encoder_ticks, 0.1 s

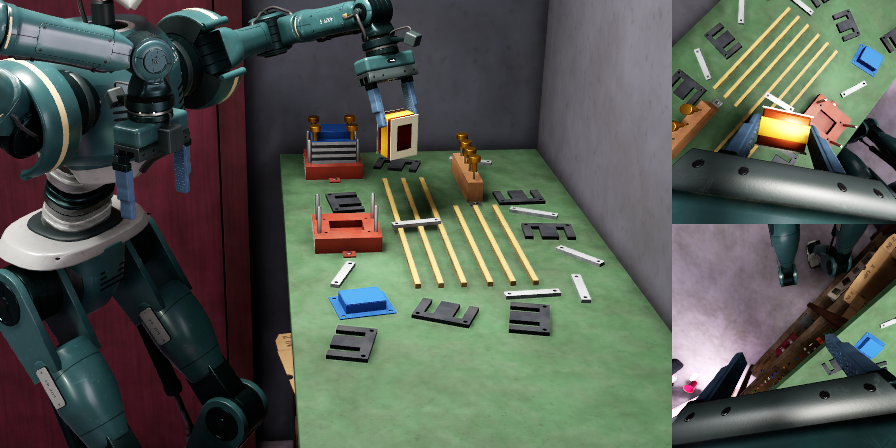R joints -20 133 43 134 -51 72 -118, 292 -197 1051, 0 0 -100, 0 100 0, 110. L joints 112 105 -95 121 -82 83 -10, 352 434 1012, 38 -18 -91, -45 -89 -1, 62. Torso joints 360. Base. Camera 1258 -1295 1623, -47 79 -39, 86 52 0
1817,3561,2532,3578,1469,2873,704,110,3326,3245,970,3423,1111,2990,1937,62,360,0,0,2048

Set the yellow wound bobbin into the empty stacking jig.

1817,3559,2532,3579,1468,2873,704,110,3333,3231,966,3499,1159,2990,1902,53,360,0,0,2048
